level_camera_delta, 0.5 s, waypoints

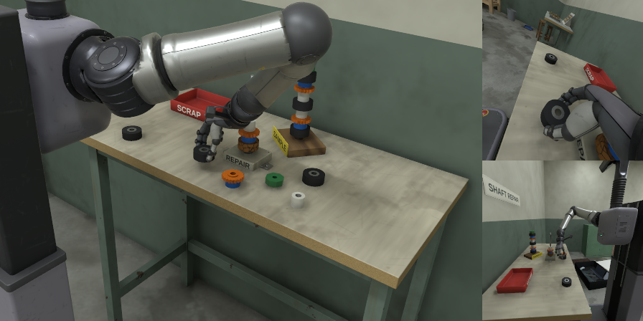R -59 553 1039, -32 94 -13, -39 0 92, 44, tips 12 9 105, 20 66 105, 5 66 105, -8 36 47. Base. Camera 1396, 2 48 87, 100 -4 0

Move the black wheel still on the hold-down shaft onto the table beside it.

R499528499500500500485t501512499i500494499m500494499r500500500 B500500500
